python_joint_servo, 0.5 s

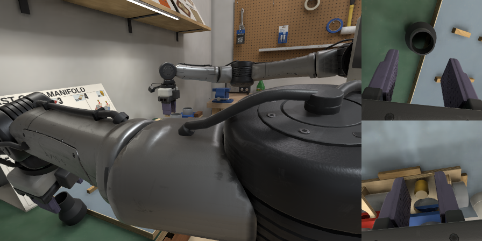R joints 81 20 -71 51 74 -96 35, 699 -211 1010, 0 0 -100, -11 -99 0, 32. L joints 75 43 -71 60 94 -69 14, 699 357 981, 29 -37 -88, -1 -92 38, 54. Torso joints 342. Base. Camera 362 601 1205, 32 -91 -27, -95 -32 -4
right.servo_j([1.416, 0.357, -1.244, 0.887, 1.283, -1.684, 0.603])
right.gripper.move(0.032)
left.servo_j([1.306, 0.758, -1.242, 1.040, 1.639, -1.211, 0.248])
left.gripper.move(0.054)
torso.move(0.342)
base.move(0.000, 0.000, 0.000)

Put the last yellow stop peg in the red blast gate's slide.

right.servo_j([1.425, 0.528, -1.226, 1.141, 1.322, -1.739, 0.679])
right.gripper.move(0.036)
left.servo_j([1.303, 0.758, -1.243, 1.041, 1.639, -1.208, 0.248])
torso.move(0.343)
